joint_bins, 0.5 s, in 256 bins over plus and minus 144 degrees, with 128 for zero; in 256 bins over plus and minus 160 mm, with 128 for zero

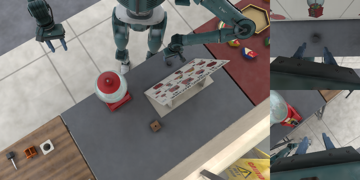R joints 62 95 -49 130 -87 80 22, 365 -359 328, 33 8 -94, 26 -96 1, 49. L joints 77 59 -124 137 -130 67 114, 237 219 68, -1 1 -100, 43 -90 -1, 58. Torso joints 502. Base. Camera 734 52 1145, -24 -3 -97, -11 99 0

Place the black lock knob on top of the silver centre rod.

128 128 128 128 128 128 128 114 124 126 128 121 126 124 126 135 128 128 128 128
